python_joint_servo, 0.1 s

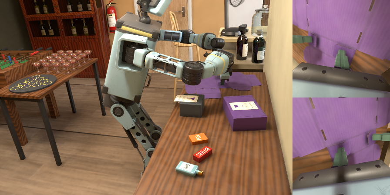R joints 96 30 -83 87 93 -69 53, 534 -68 23, -1 42 -91, 0 91 42, 0. L joints 94 32 -79 88 91 -70 52, 534 79 25, 0 -44 -90, 0 90 -44, 0. Torso joints 456. Base. Camera 289 -1592 675, -14 89 -43, 99 11 -10
right.servo_j([1.676, 0.529, -1.443, 1.521, 1.616, -1.208, 0.926])
right.gripper.move(0.000)
left.servo_j([1.633, 0.560, -1.381, 1.540, 1.597, -1.228, 0.908])
left.gripper.move(0.000)
torso.move(0.456)
base.move(0.000, 0.000, 0.000)

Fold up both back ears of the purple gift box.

right.servo_j([1.746, 0.565, -1.469, 1.593, 1.629, -1.258, 0.983])
left.servo_j([1.702, 0.596, -1.407, 1.612, 1.609, -1.278, 0.967])
